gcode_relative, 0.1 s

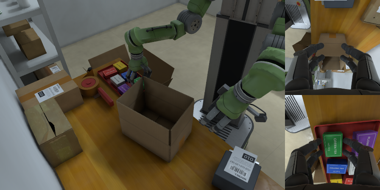R 390 -314 784, -1 0 -100, 95 -32 -1, 56, tips 19 -36 147, 18 36 147, -18 36 146, -18 -36 147. L 587 153 990, 1 -42 -91, 100 3 0, 44, tips 19 30 147, 18 -30 146, -18 -30 147, -18 31 146. Base. Camera 1056 298 1536, -54 -49 -69, -62 78 -7

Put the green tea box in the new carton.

T1 G91 G1 X-0.2 Y-0.1 Z-0.7 A0.0 B0.0 C0.0 S56.4
T2 G91 G1 X0.0 Y0.0 Z0.0 A0.0 B0.0 C0.0 S44.5
